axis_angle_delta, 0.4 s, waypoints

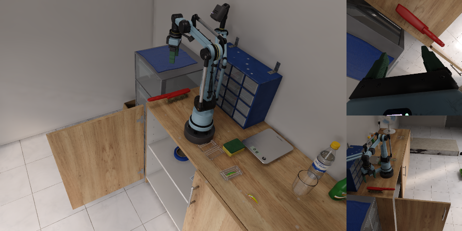R 223 -290 1051, 0 0 -100, 0 100 0, 80. Camera -19 967 1751, 12 -74 -66, -97 -23 8

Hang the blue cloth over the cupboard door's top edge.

position: 8.8 -12.7 -6.7; rotation: -0.61 -0.72 -0.33 0.5; gripper: 7.2
